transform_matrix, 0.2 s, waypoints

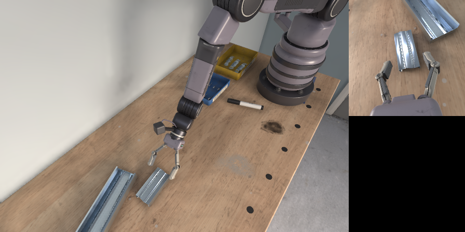R 514 326 44, 50 59 -63, 76 -64 0, 64. Camera 472 597 589, -2 -65 -76, -100 9 -5
matrix: 0.409 0.765 0.498 0.514 0.485 -0.644 0.591 0.326 0.773 0.000 -0.635 0.044; gripper: 0.064

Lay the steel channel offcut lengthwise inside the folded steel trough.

matrix: 0.405 0.767 0.498 0.513 0.492 -0.642 0.588 0.327 0.771 0.006 -0.637 0.030
